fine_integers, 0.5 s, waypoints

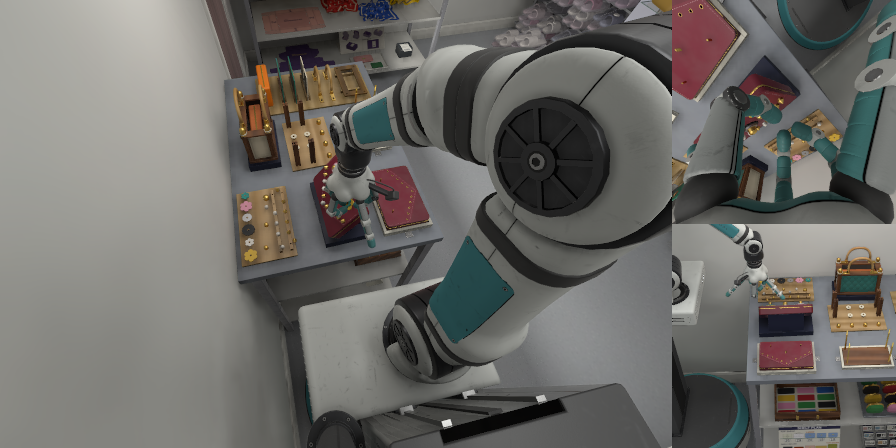R 397 57 203, 0 0 -100, 10 99 0, 18, tips 0 -18 133, 113 -37 129, 10 14 133, -10 14 133, -113 -37 129. Base. Head -12 60. Camera 6 173 825, 49 -10 -87, -21 -98 0
39683,5699,20322,-1596,-31370,56,1822,0,-1750,13258,11327,-3685,12867,1015,1353,13266,-1017,1352,13266,-11328,-3685,12866,0,0,0,-2066,10477

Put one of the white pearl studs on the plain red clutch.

40773,21948,11666,-2225,-31330,-64,1895,0,-1804,13200,11335,-3687,12912,1035,1352,13281,-1037,1351,13281,-11335,-3687,12912,4,-19,-1,-2066,10477
